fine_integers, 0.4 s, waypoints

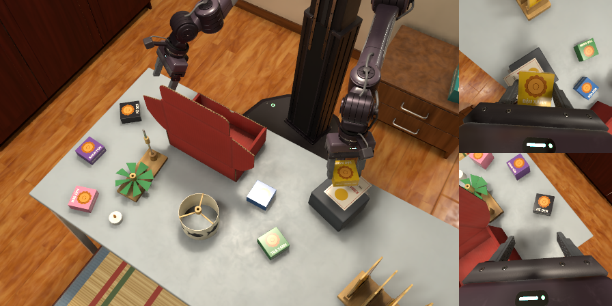R 474 -173 128, 45 -10 -89, -28 -96 -3, 88. L 326 411 158, 21 23 -95, 78 -63 2, 63. Base. Camera 897 622 1205, -33 -38 -87, -74 68 -2
47418,-17326,12825,29840,-4429,7332,8800,32575,41140,15755,-26989,-12926,-4407,6344,0,0,0

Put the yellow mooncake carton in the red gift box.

51140,-19537,11510,29678,-6273,5747,8800,37456,27745,14929,-28694,-9260,-5125,5452,4,0,-2
